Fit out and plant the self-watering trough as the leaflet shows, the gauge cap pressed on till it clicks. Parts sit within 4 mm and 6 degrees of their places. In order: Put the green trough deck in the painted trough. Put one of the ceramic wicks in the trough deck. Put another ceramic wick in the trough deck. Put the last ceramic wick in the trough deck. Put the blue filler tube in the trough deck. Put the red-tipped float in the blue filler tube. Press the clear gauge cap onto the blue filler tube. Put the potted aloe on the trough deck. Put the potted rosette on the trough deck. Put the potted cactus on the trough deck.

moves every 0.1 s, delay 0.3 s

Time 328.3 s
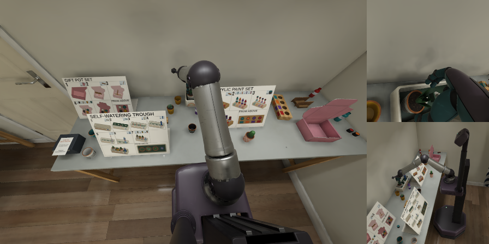C557 R514655431501600500559500580068t515506625i523588625m506589625r490540566l479539560e515558332

R446494462500519500500
R443505460500519500500
R443514460500519500500
R445524461500518500500
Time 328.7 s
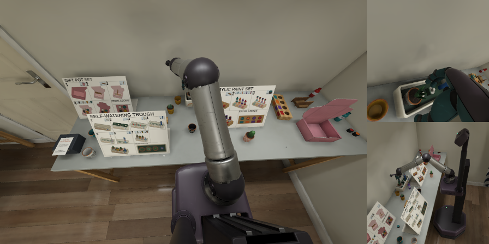C557 R505643425500600500569500572069t515505625i523589625m506589625r490540566l479539560e511553326

R449532464500518500500
R458538470500516500500
R469541477500514500500
R481537485500510500500
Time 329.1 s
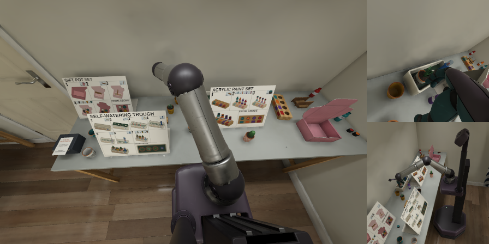C557 R489645414500600500581500558069t515505625i523589625m506589625r490540566l479539560e499555322

R490531491
R496519496
hold
hold
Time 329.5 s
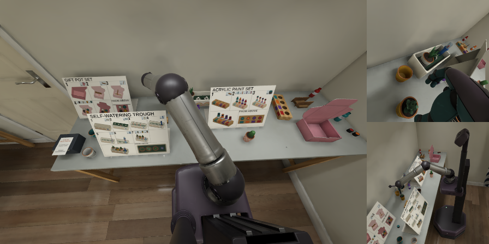C557 R475659405500600500591500542069t515505625i523589625m506589625r490540566l479539560e490564323

hold
hold
R501514499
R501529499e497516509
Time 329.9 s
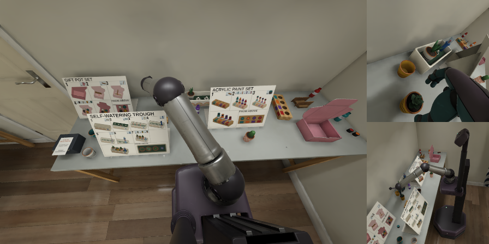C557 R474664404500600500592500540069t515505625i523589625m506589625r490540566l479539560e488567324

R501540499
R501542499
R502535499
R502527499
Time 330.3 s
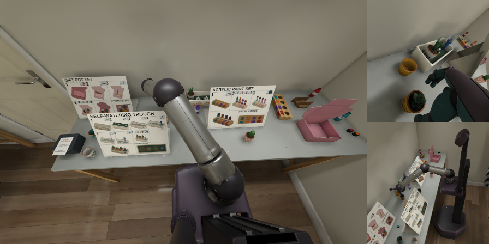C557 R474669404500600500591500540069t515505625i523589625m506589625r490540566l479539560e488569325

R502516499
R501508499501500501500
hold
Rt500505500i500494500m500495500
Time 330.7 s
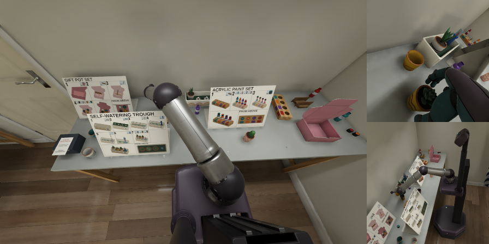C557 R474680404501600500591500540069t515505625i523589625m506589625r490540566l479539560e486575328

hold
Ri500494500m500495500
Rt500504500i500495500m500495500
Rt500504500i500495500m500495500
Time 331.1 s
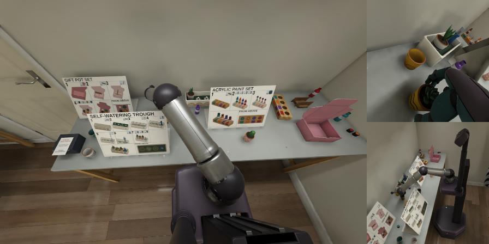C557 R474681404500600500591500540064t515507625i523585625m506586625r490540566l479539560e485576328

Rt500504500i500495500m500495500
Rt500504500i500495500m500495500
Rt500504500i500501500m500495500
Rt500499500m500495500
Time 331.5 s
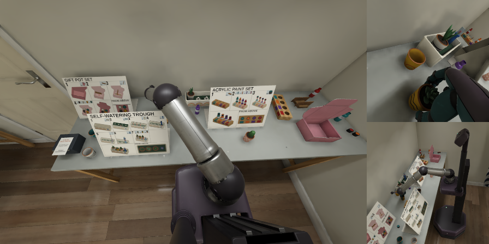C557 R474681404500600501591500540053t515512625i523579625m506580625r490540566l479539560e485576328

Rt500507499i500496500m500497499l500500499
Rt501516498i500491499m500493498r500500497l500500497
Rt501523496i499488498m500491497l501500497
R501498499i499490498m500490497r500500497
R501492499t501523496i499489498m500488497r500500497l501501497
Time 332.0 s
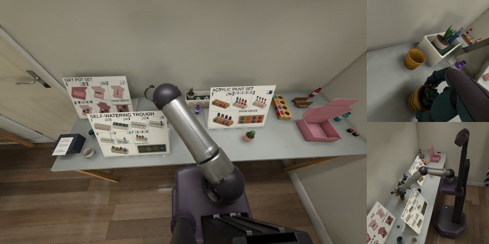C557 R474681404500600500591500540050t515513625i523579625m506576626r490540566l479539560e485576328

R501486499
R501479499r500500497l500500498
R501476499m500489497r500500497l500500498
R501479499
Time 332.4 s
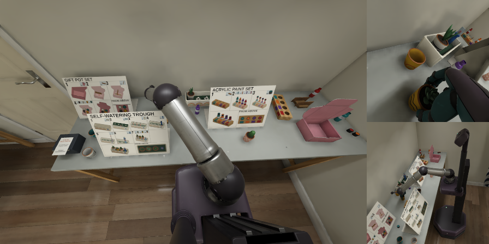C557 R474681404500600500591500540046t515515624i524576625m506576625r490540562l479539556e486576328

hold
Rr500501498l500501499
hold
hold
